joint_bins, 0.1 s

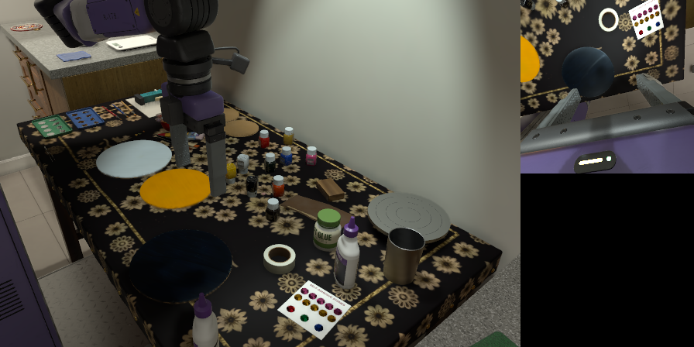R joints 151 70 -73 79 66 -101 -75, 52 -548 253, 1 -2 -100, -5 -100 2, 105. Torso joints 425. Camera -251 -1070 618, 54 65 -53, 77 -64 0

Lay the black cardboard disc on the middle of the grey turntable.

133 122 130 134 124 130 143 232 128
